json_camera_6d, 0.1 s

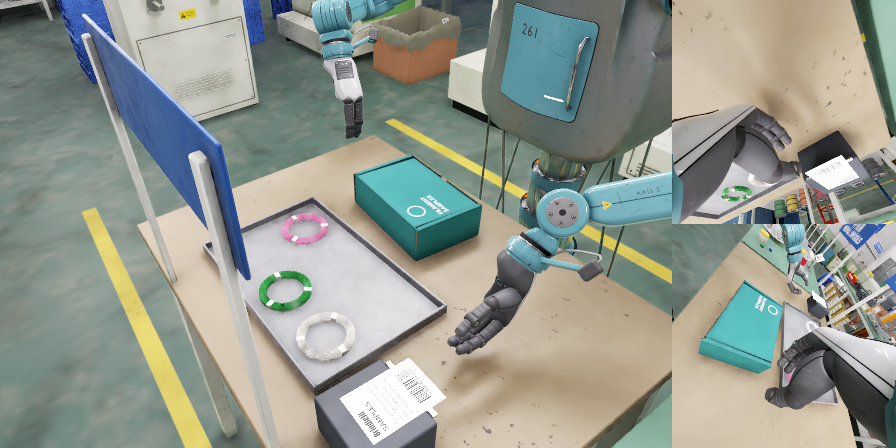R 33 -209 1081, 5 73 68, 15 67 -73, 36, tips 15 21 125, 21 72 125, 4 72 125. L 179 160 722, -80 50 -32, -9 -64 -76, 30, tips 15 -25 124, 21 -69 125, 4 -69 125. Base. Camera 657, -6 -79 -61
{"right": {"position": [0.033, -0.209, 1.081], "rotation": [0.988, -0.134, 0.077, 0.147, 0.666, -0.732], "gripper": 0.036, "thumb": [0.015, 0.021, 0.125], "index": [0.021, 0.072, 0.125], "middle": [0.004, 0.072, 0.125]}, "left": {"position": [0.179, 0.160, 0.722], "rotation": [0.591, 0.580, -0.561, -0.093, -0.642, -0.761], "gripper": 0.030, "thumb": [0.015, -0.025, 0.124], "index": [0.021, -0.069, 0.125], "middle": [0.004, -0.069, 0.125]}, "base": [0.000, 0.000, 0.000]}

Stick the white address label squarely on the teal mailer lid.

{"right": {"position": [0.033, -0.209, 1.081], "rotation": [0.988, -0.134, 0.077, 0.147, 0.665, -0.732], "gripper": 0.036, "thumb": [0.015, 0.022, 0.124], "index": [0.021, 0.072, 0.125], "middle": [0.004, 0.072, 0.125]}, "left": {"position": [0.160, 0.180, 0.702], "rotation": [0.546, 0.525, -0.653, -0.077, -0.745, -0.662], "gripper": 0.029, "thumb": [0.015, -0.025, 0.124], "index": [0.021, -0.069, 0.125], "middle": [0.004, -0.069, 0.125]}, "base": [0.000, 0.000, 0.000]}
